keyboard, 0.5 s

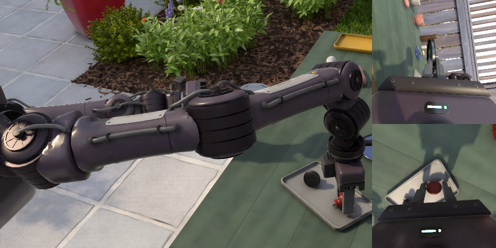R 220 818 835, 1 100 0, -1 0 -100, 41. L 32 713 1095, 100 -2 -3, -3 -97 -23, 8. Camera 1662, -8 57 82, 99 13 0

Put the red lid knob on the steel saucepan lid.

R> f1 x41 L> x8
